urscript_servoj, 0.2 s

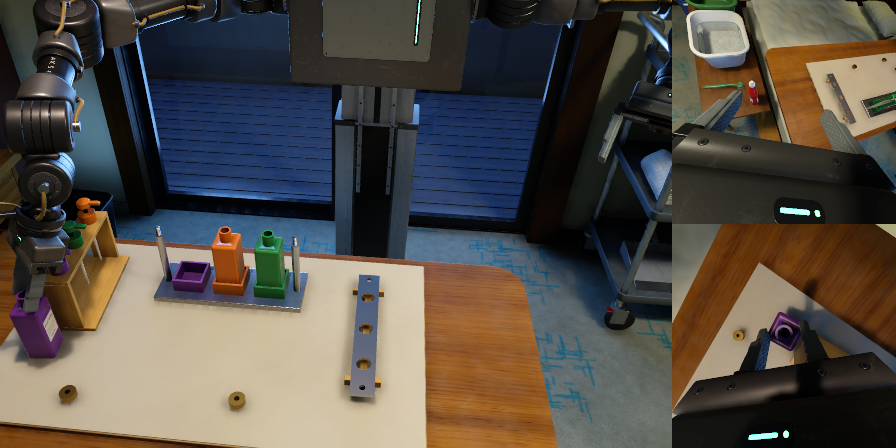R joints 91 44 -107 66 -64 -16 -26, 667 -517 141, 32 -29 -90, -68 -74 0, 42. L joints 58 93 -45 129 -50 -1 -75, 480 428 346, 69 -34 -64, -42 -91 3, 110. Torso joints 783. Base. Camera 1289 56 820, -79 -9 -61, -12 99 1
servoj([1.5807, 0.7729, -1.8734, 1.1479, -1.1121, -0.2764, -0.4509]) # right
rq_move(158) # right
servoj([1.0093, 1.6278, -0.7815, 2.2457, -0.8658, -0.0139, -1.3072]) # left
rq_move(0) # left
set_torso([0.783])
set_base([0.000, 0.000, 0.0000])

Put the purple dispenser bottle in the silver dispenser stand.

servoj([1.5784, 0.7730, -1.8739, 1.1454, -1.1084, -0.2770, -0.4526]) # right
